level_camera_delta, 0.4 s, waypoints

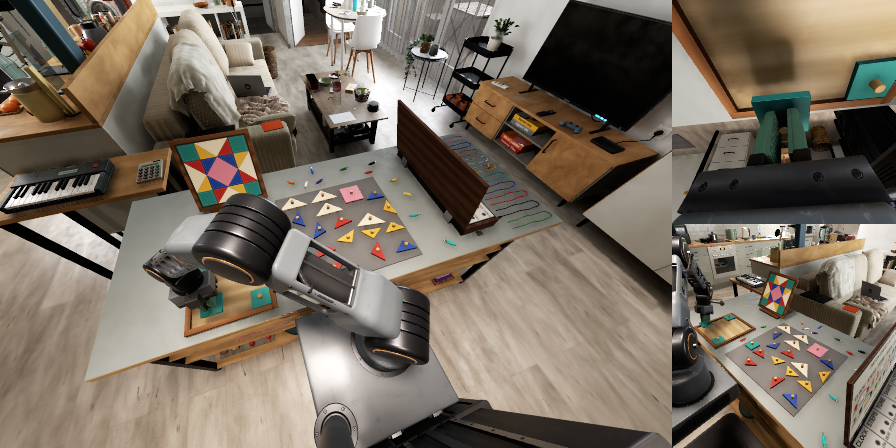R -365 649 195, 7 98 -16, 93 0 38, 12. Base. Camera 736, 0 81 59, 100 0 0

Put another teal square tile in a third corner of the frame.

R455531482500499501488
